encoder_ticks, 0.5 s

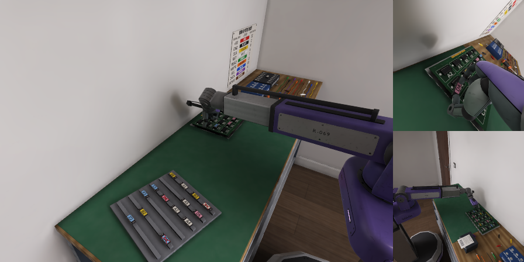R joints 20 83 172 -34 -66 75, 700 -328 44, 7 1 -100, 10 -100 0, 10, tips 17 25 105, 18 69 105, 7 33 70, -8 29 64, -17 31 57. Torso joints 674. Base. Camera 393 607 654, 30 -78 -55, -93 -37 2
2275,2994,172,1658,1296,2903,10,17,25,105,18,69,105,7,33,70,-8,29,64,-17,31,57,674,0,0,2048

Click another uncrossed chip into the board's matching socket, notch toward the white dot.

2290,2985,218,1620,1202,3055,0,18,39,99,20,54,97,7,33,70,-8,29,63,-17,31,58,674,0,0,2048
